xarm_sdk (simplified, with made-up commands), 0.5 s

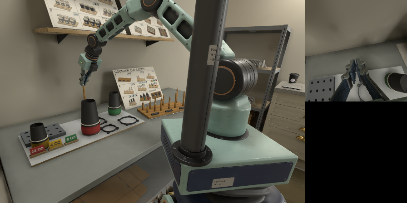R 607 517 228, 43 39 -81, 67 -74 0, 5. Camera -369 276 445, 93 -16 -33, -16 -99 4
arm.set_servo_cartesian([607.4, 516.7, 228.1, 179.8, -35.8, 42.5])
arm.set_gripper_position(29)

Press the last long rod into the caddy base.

arm.set_servo_cartesian([676.1, 415.1, 228.8, 180.0, -35.4, 38.6])
arm.set_gripper_position(0)
